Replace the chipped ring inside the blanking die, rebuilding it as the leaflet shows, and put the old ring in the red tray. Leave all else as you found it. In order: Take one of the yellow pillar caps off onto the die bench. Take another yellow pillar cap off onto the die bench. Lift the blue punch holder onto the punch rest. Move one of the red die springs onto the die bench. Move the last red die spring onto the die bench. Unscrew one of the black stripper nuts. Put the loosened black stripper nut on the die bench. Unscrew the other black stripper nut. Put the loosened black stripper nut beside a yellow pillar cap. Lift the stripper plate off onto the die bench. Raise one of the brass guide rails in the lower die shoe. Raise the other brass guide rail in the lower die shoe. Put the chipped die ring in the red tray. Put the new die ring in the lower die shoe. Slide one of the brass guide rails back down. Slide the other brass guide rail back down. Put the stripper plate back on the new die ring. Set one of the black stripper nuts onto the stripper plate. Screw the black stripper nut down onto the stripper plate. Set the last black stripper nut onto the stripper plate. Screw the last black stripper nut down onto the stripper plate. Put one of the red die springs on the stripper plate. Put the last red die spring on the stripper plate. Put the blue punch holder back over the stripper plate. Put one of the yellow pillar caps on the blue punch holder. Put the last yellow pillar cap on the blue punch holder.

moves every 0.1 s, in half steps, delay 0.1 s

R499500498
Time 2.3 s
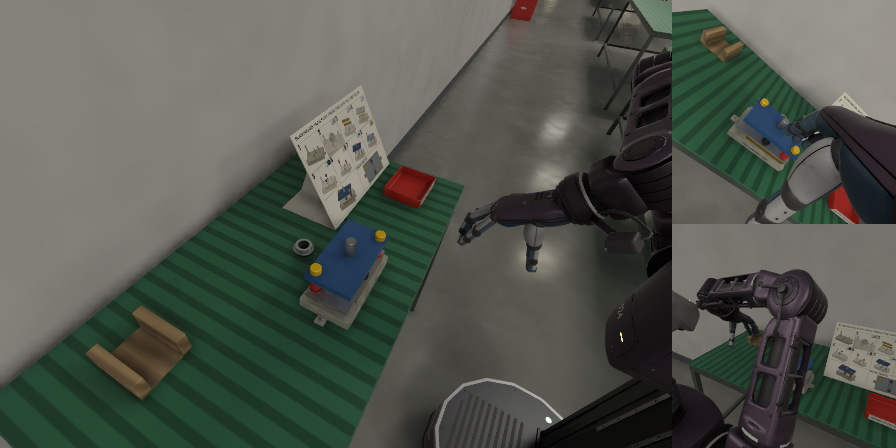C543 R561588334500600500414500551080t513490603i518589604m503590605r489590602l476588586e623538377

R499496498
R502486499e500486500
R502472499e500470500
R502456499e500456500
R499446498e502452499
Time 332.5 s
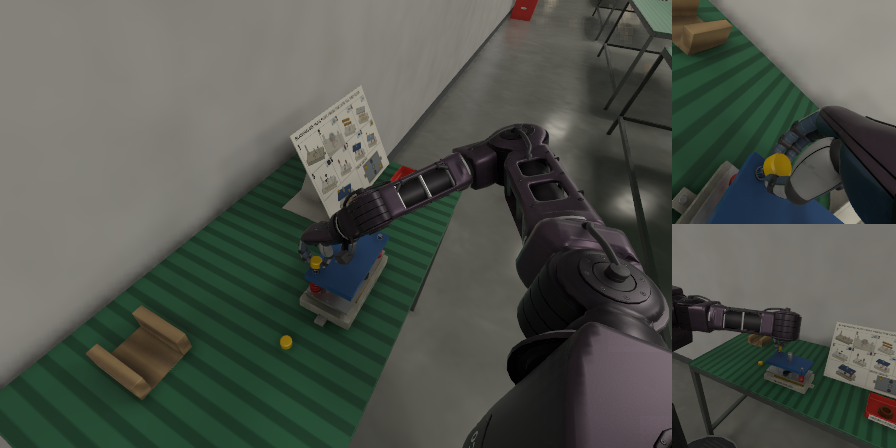C543 R493635365500600500412500547018t513525604i520555605m505556605r491535547l482535542e575569372

hold
R498506496t502519493i499490497m499490496r500501500
R499512494t502521493i499489497m499489496
R499516494
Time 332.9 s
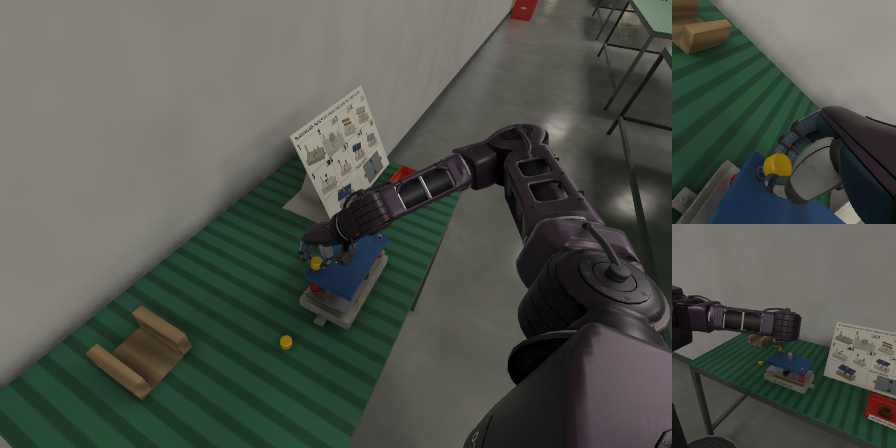C543 R493635364500600500412500547017t513525604i520555605m505556605r491536547l482535542e575569372

R501516496
R500510497
Rt502521492
hold
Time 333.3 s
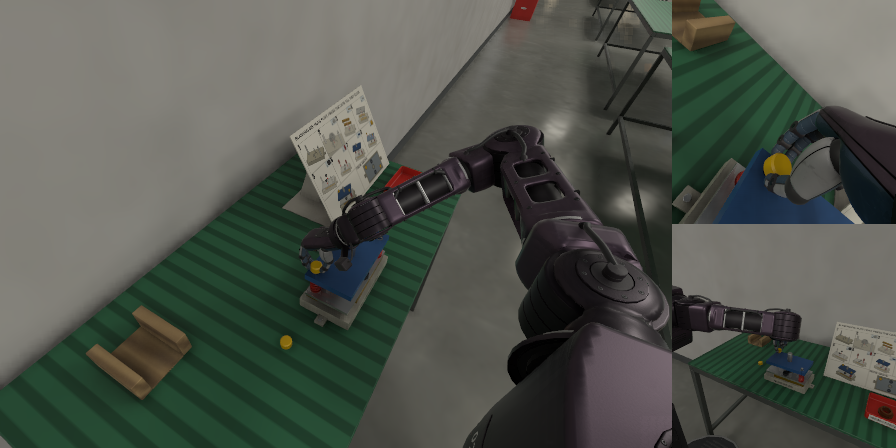C543 R493638364500600500412500547017t513525604i520554605m505555605r491536547l482535542e574570372

R500500497
hold
R500504497t503528487i498485494m500485493
R500510497t504530486i497484494m500484493
R500516500t504531485i497483493m499482492
R500518500m499482492
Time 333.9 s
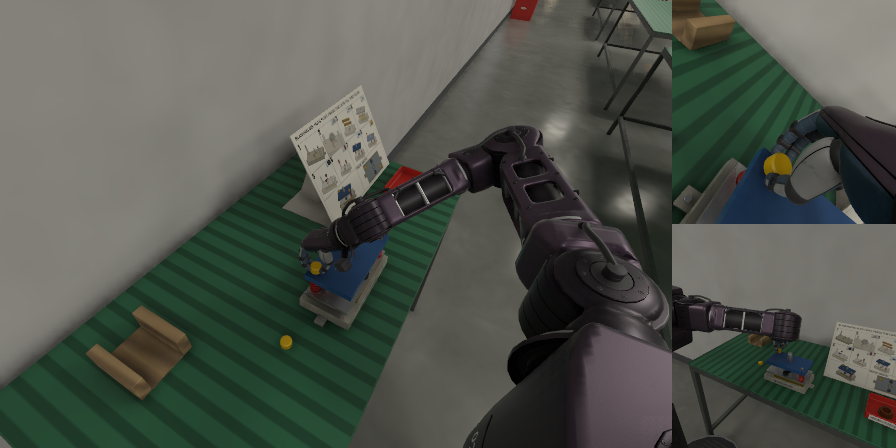C543 R493639364500600500412500547016t513526604i520554605m505556605r491536547l482535542e574570372

R501514498
R501512498
hold
hold
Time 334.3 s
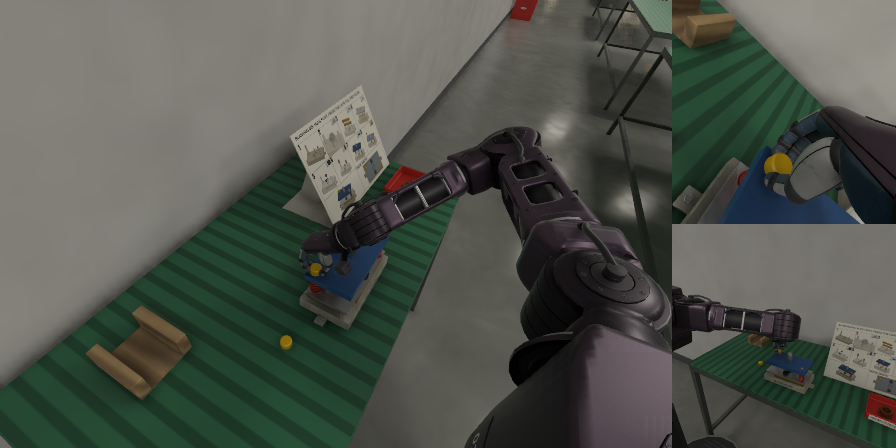C543 R493640364500600500412500547016t514526604i520554604m505555605r491536547l482535542e573570372

R501506498
R501500498
R501496498
R501494498
R501492498
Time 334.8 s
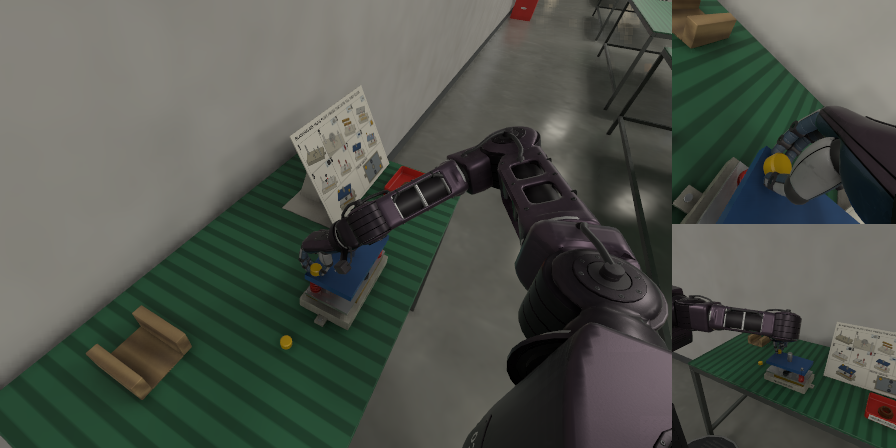C543 R493640364500600500412500547016t514526604i520554605m505555605r491536547l482535542e574570372

Rt502531486i497484494m499484493
hold
Rt502530486m500485493
Rt502528487i498484494
R501494498t501515495i499492497m500492497
Rt500501500i500499500m499500500
Rt500498500i500502500m499502500
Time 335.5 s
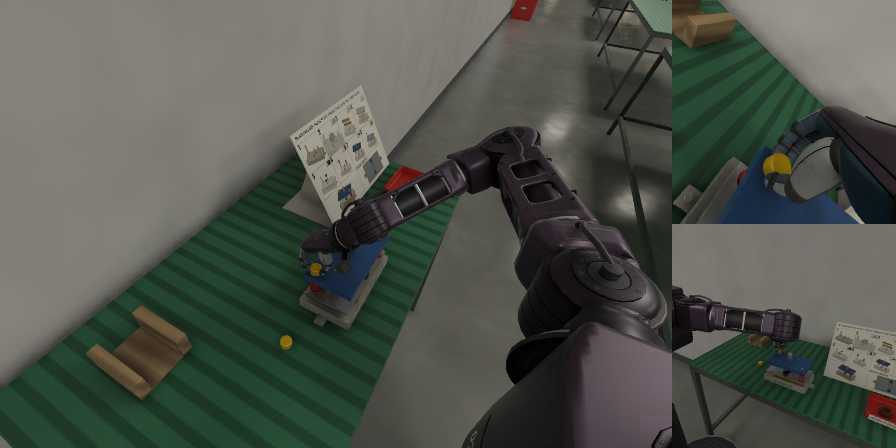C543 R493640364500600500412500547017t513525604i520555605m504555605r491536547l482535542e574570372

Rt500496500i500504500m499504500
Rt500489500i500510500m499510500r500500501l500500501
Rt499487500i499513500m501511500r500497503l500498504
Rt499492500i500508500m501506500r500498505l500499503
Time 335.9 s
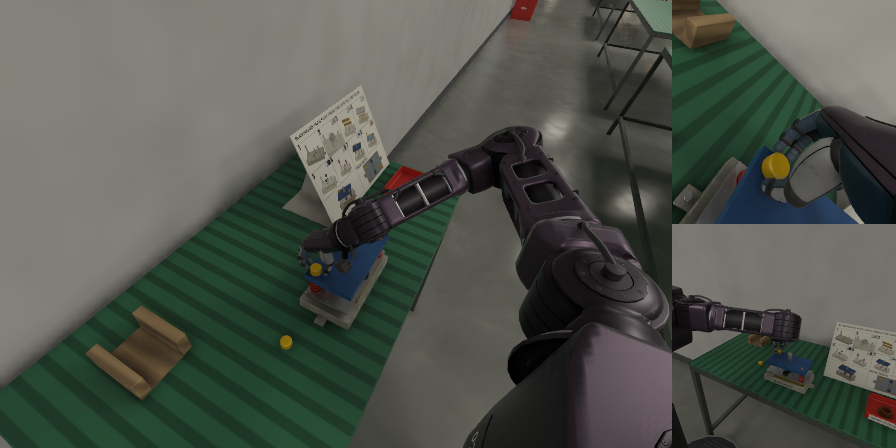C543 R493639364500600500412500547033t513517605i520563605m503563606r491536548l481535543e574570372

Ri500501500m502501500r500499503l501499505
Rr500500502
Rr500500502l501499503
hold
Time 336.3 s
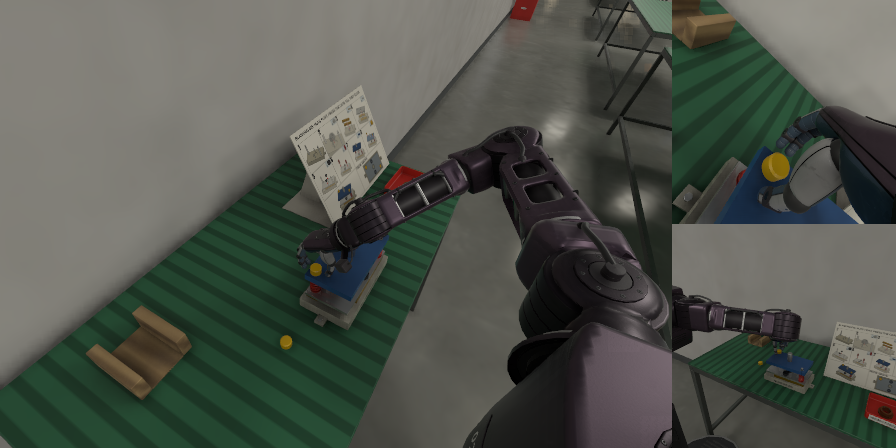C543 R493639364500600500412500547042t512512604i520566605m505567606r491534552l482533549e574570372

Rr500500502l500500501
Rr500500502l500500501
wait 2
R500478497r500500501
R497458495
R487456474
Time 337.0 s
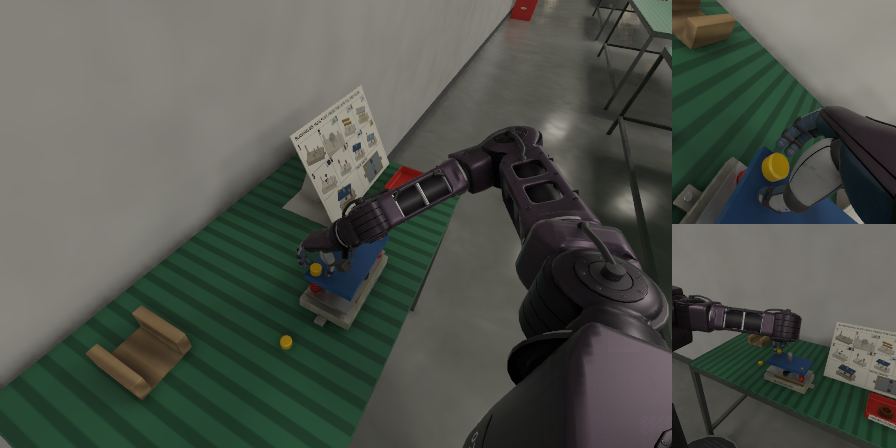C543 R493638364500600500412500547042t512512604i520566605m505566606r491534555l482533550e574570372

R477472453e467490506
R466504434
R460536426
R461562427
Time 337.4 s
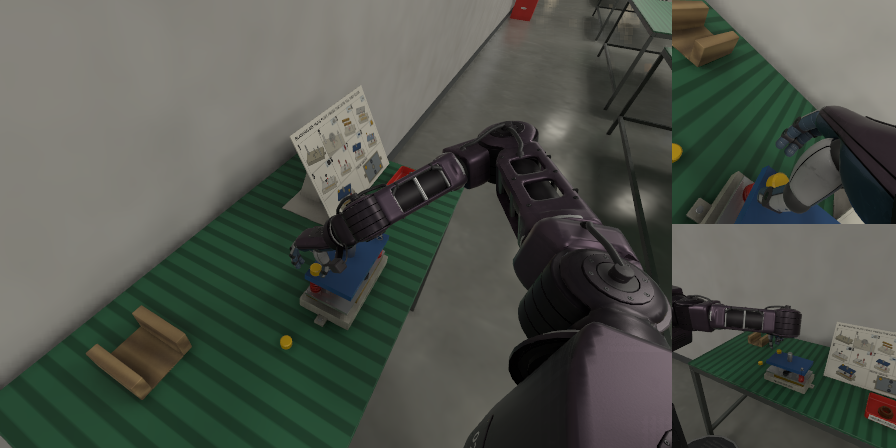C543 R489633357500600500412500547042t512512604i520566605m505566606r492534555l482533550e569568373

R465570433
R468576438
R473576442
R476568450e439542484
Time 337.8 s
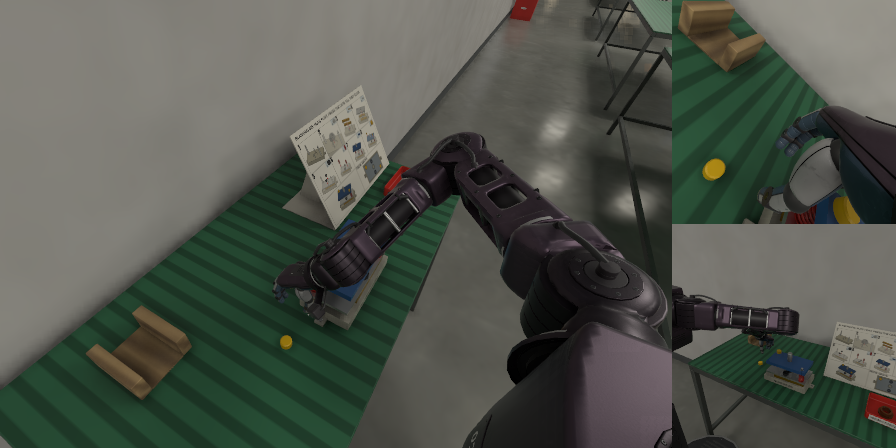C543 R482646344501600500412500547042t512512604i520566605m505566606r491534555l482533550e552576372

R482552462
R488528477
hold
R501500496
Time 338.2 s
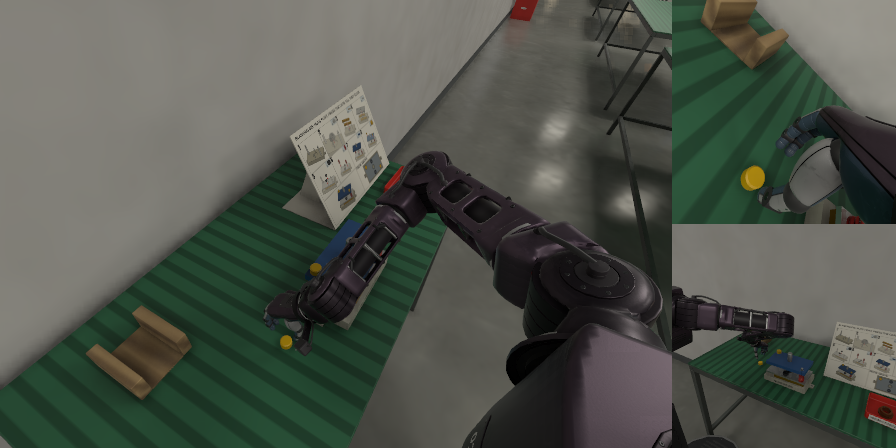C543 R478657336501600500412501547042t512512604i520566605m505566606r492534555l482533550e542583369

hold
hold
R500524500
R500550503
